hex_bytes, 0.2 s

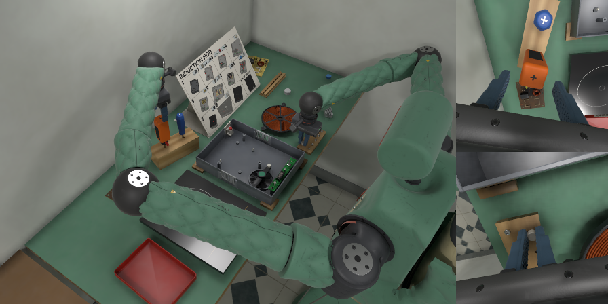R 313 1257 1169, 0 100 0, -83 0 56, 13. L -242 1037 1104, 0 100 0, 62 0 -79, 64. Base. Camera 1289, 0 75 66, 100 0 0

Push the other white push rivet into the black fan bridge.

8017F27FB800800800FFF8008008008008008006B0800800800
